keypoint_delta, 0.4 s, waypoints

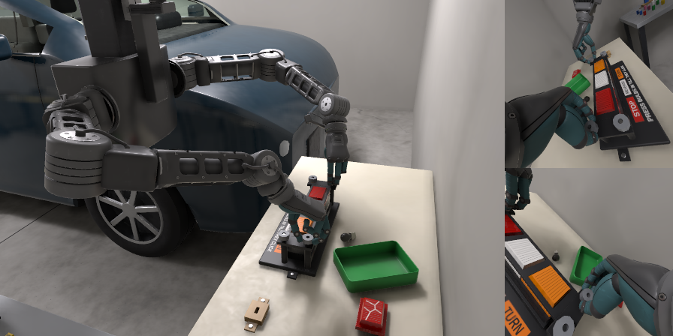R 103 554 710, 1 100 0, 100 -1 -8, 18, tips 16 28 124, 24 62 126, 6 61 125, -10 43 56. L 212 552 989, 0 100 0, 3 0 100, 18, tips 15 -30 124, 24 -62 126, 6 -64 124, -10 -43 56. Base. Camera 1517, -3 45 89, 100 6 0

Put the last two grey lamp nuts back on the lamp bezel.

R500500499521500514475500485t498512497i498491497m500493497r500500500 L500499498514500480484500523t501485496i498510497m500506498r500500500 B500500500
